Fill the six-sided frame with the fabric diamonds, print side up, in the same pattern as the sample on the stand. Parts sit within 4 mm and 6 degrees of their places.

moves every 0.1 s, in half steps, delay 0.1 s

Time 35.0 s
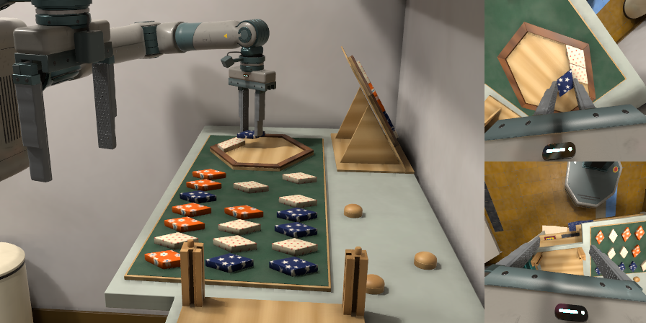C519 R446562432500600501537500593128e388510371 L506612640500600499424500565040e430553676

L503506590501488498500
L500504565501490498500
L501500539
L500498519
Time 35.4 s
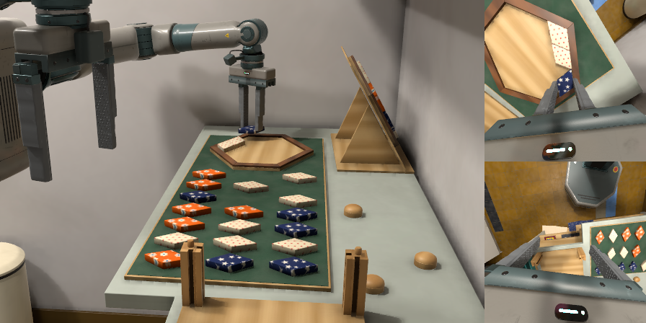C519 R446562432500600500537500593128e388510371 L506613655500600499420500560040e425554678

hold
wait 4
L498496496
hold
hold
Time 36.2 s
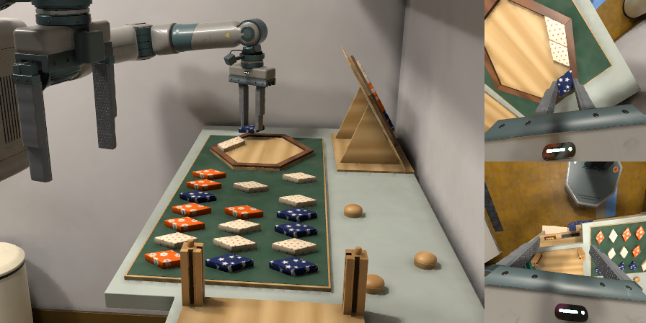C519 R446562432500600500537500593128e388510371 L506613657500600500420500560040e424554678

hold
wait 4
L502506497
L505512496
L503516495
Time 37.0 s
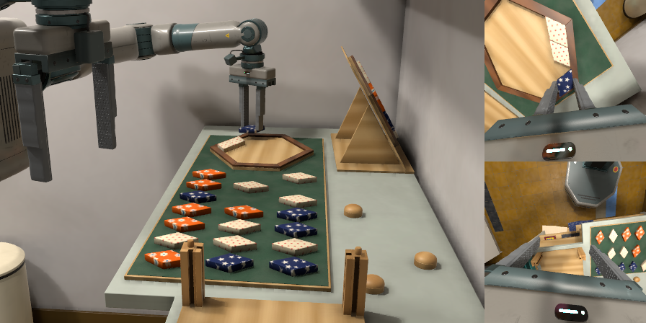C519 R446562432500600500537500593128e388510371 L506613656500600500420500560040e424554678

L499514497
L497510498
L494506498
L494506498
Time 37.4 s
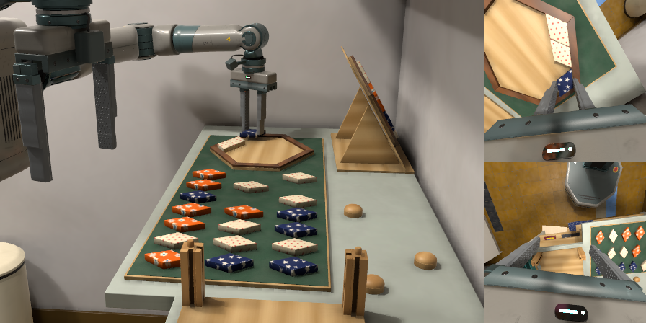C519 R446562432500600500537500593128e388510371 L507616656500600500420500560040e425554678

L496510499
L497510498
L498506499
hold
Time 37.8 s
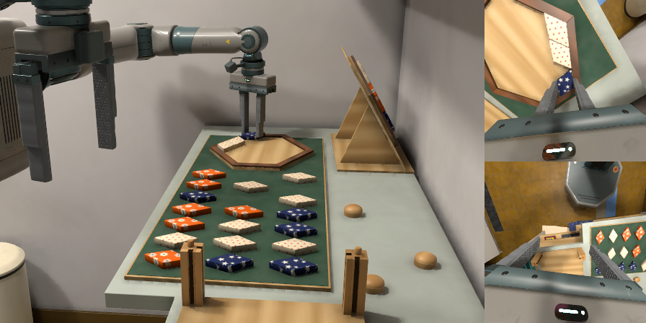C519 R446562432500600500537500593128e388510371 L507618656500600500420500560040e424554678

L498498499500500500512
hold
hold
hold
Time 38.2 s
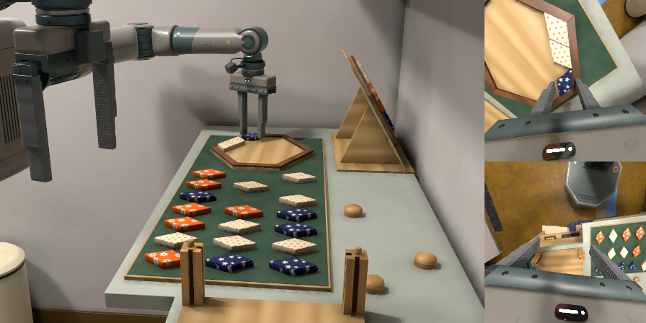C519 R446562432500600500537500593128e388510371 L507619655500600500420500560052e424554678

L498496499
L498484499
L497472498
L492468487500504500500
L487472472500508500500
Re503500499 L477482447500514500500e504506498
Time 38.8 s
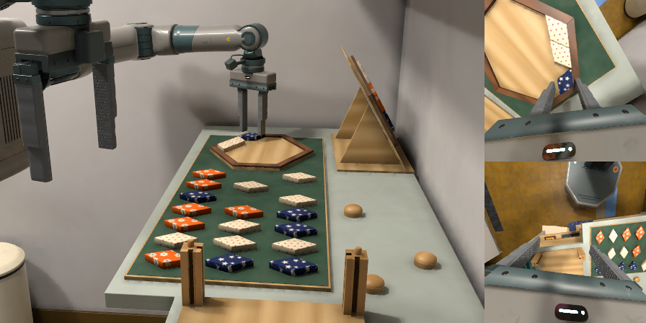C519 R446562432500600500537500593128e388510371 L507616655500600500420500560052e425554678

L470488425500518500500
L461492403500520500500
L455494387500522500500
L452496377500522500500
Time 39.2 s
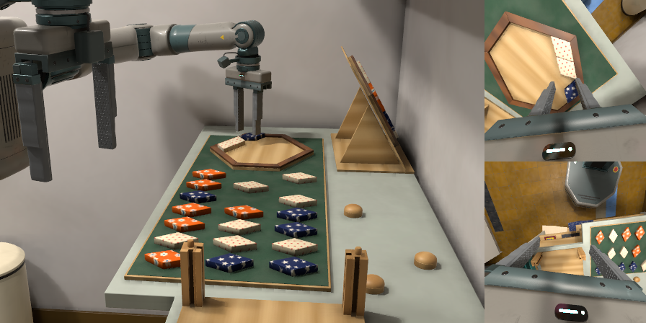C519 R446562432500600500537500593128e388510371 L503613644500600500426500567052e425555678

L451496374500522500500
L449498373499522502500
L448498375499522502500
L449498373497522501500
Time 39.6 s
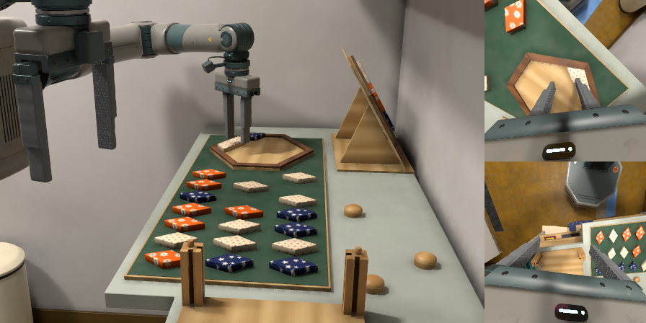C519 R446562432500600500537500593128e388510371 L495613623501600501435500576052e429553676

L449500373497522501500
L449502373497522501500
L450502376499522502500e583468454
L455504387499522502500e583466450
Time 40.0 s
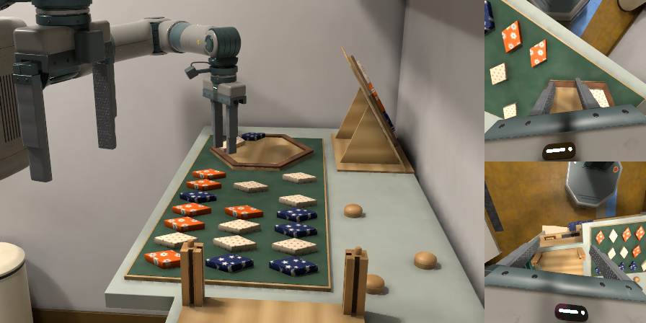C519 R446562432500600500537500593128e388510371 L488613602501600501446500584052e439549672

L459502402499520502500e578466451
L470504425497518501500e558474459
L478502450497514501500e540486471
L487500472e522494485
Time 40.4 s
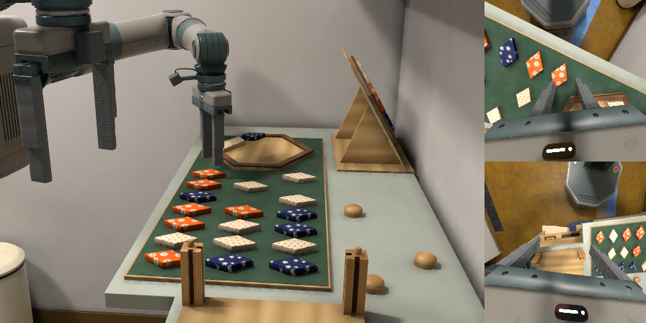C519 R446563432500600500537500593128e388510371 L481614585500600501456499590052e452544664

Le511496491
hold
hold
hold
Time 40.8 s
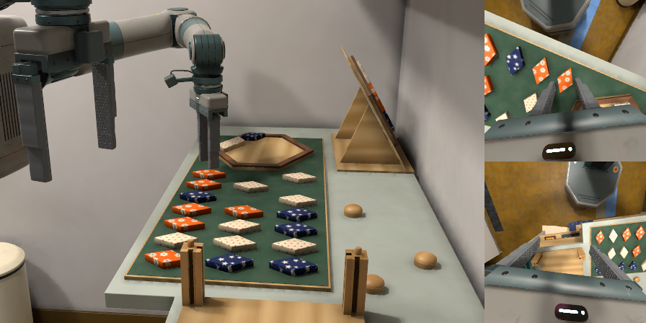C519 R446563432500600500537500593128e388510371 L480615582500600500459500591052e455543663

hold
L498510499
L498522499500502500500
L498530499
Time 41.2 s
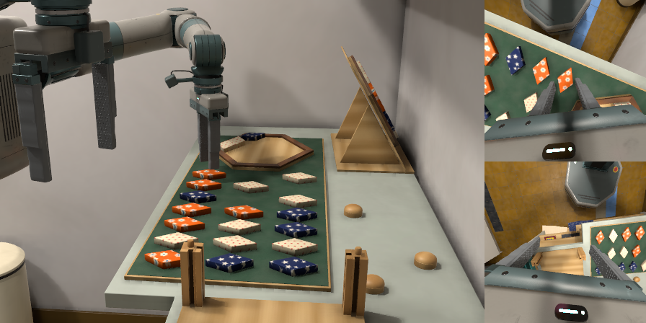C519 R446562432500600501537500593128e388510371 L480615581500600500459500591052e455543663

L500526500
L498518499
hold
L497502501
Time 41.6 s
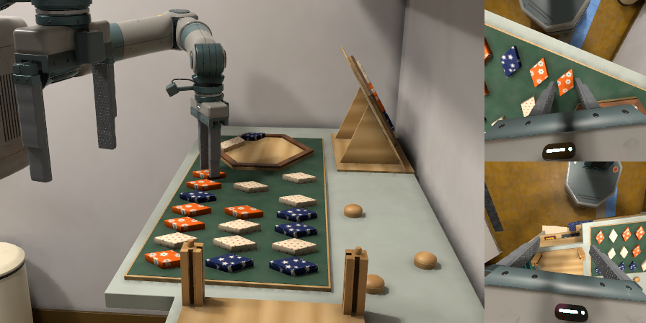C519 R446562432500600500537500593128e388510371 L480620581500600500460500592052e455544662

L497500501
L497500501500500500460
L498498499500500500460
L498498499500500500460
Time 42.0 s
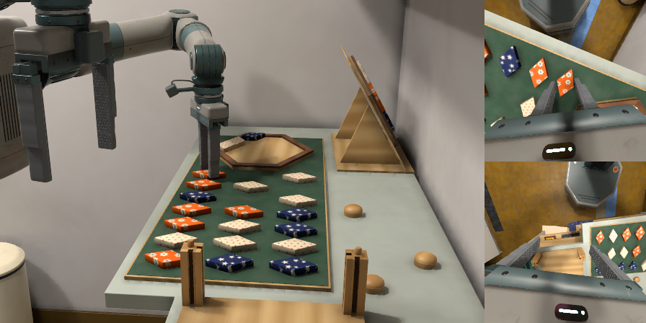C519 R446562432500600500537500593128e388510371 L480620581500600500460500592040e455544662

L498498499500500500490
L497496501500500500490
L497484501501500498490
L499468502
L504456512500504500500
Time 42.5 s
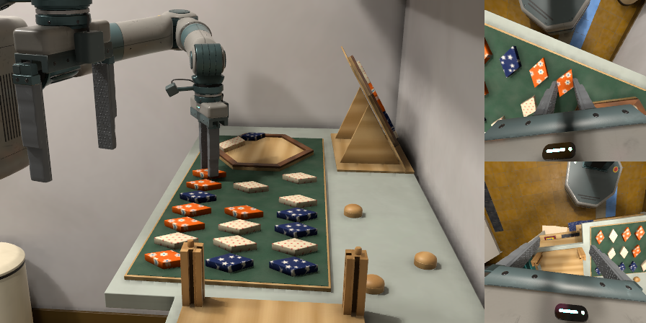C519 R446562432500600500537500593128e388510371 L480619581500600500460500592040e455544662

L510454525500510500500
L519462551500516500500
L531472573500522500500
L542482597500524500500
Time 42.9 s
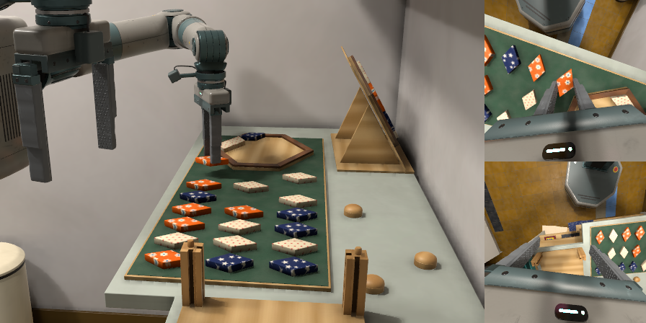C519 R446562432500600501537500593128e388510371 L482612587500600500466500594040e452544665

L548490613502524501500
L550496621503524499500
L550498624503526499500
L552498625501526498500
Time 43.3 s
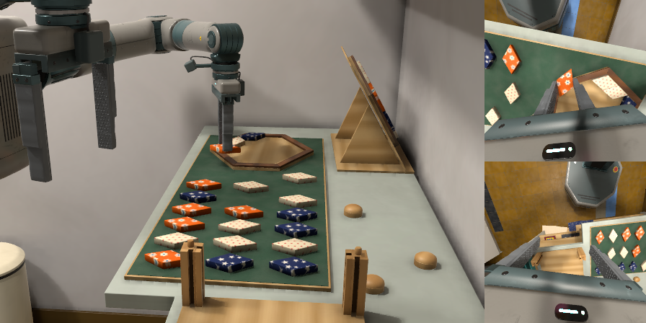C519 R446562432500600501537500593128e388510371 L490611605499600499480501598040e440549672

L552500625501526498500
L555502624502524497500e465518513
L551504622504524498500e477514506
L549504611504526498500e485512505
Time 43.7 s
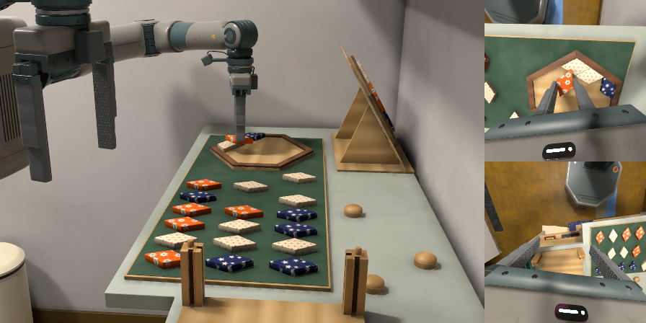C519 R446562432500600501537500593128e388510371 L498611624499600499493501600040e430552676

L542504597503526499500
L531504573501522498500
L520504549501516498500
L511500527
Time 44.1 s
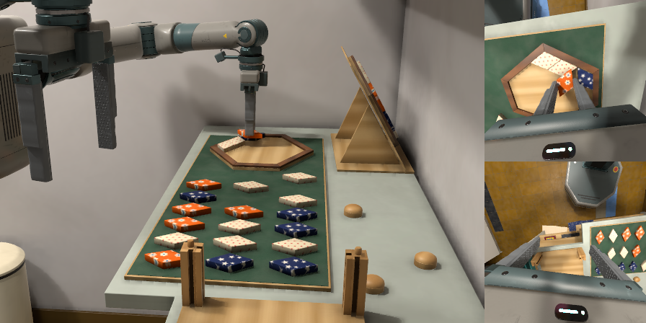C519 R446562432500600500537500593128e388510371 L505612642499600499509501600040e428553676

hold
L499498502503502499500
L498498499
hold
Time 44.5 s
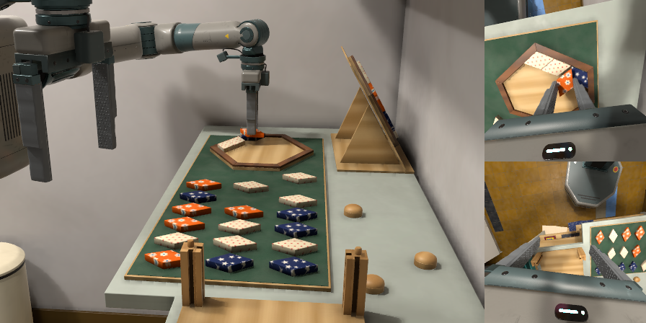C519 R446562432500600500537500593128e388510371 L506613645500600500512500599040e428553677

hold
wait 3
L497504498
L498512496
L498516496
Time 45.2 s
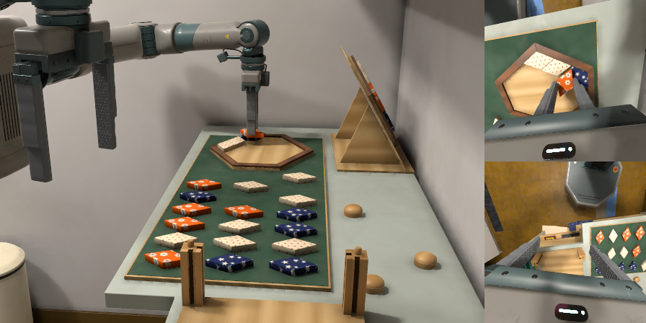C519 R446562432500600500537500593128e388510371 L506613645500600500512500599040e428553676

L498514499
L496508502
L492504504
L492504504
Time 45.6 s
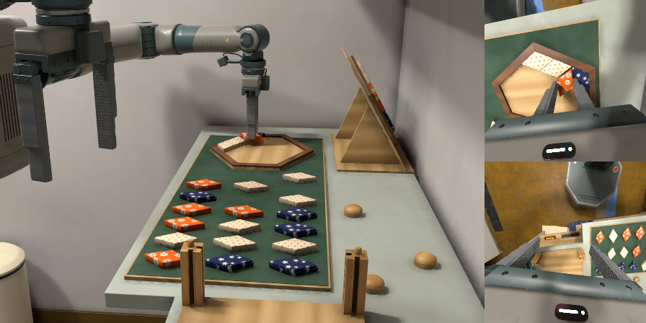C519 R446562432500600500537500593128e388510371 L506616645500600500512500599040e428553676

L493504503
hold
L497502501
hold
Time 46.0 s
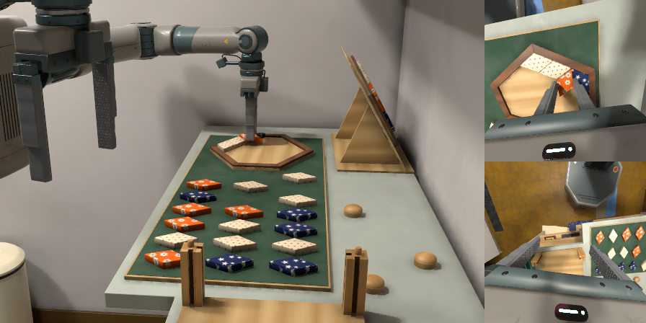C519 R446562432500600500537500593128e388510371 L506617645500600500512500599040e427554677

L498500499500500500512
hold
hold
hold
L497496498
